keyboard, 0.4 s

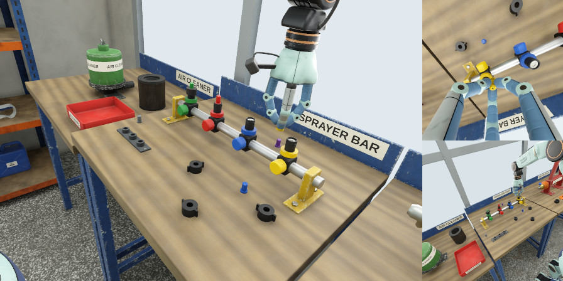R 169 232 508, -1 100 0, 27 0 96, 7, tips 0 -11 146, 10 6 146, -10 5 146. Base. Camera 395, 4 50 87, 100 -8 0

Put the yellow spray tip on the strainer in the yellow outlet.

> d26 f6 s9 x7
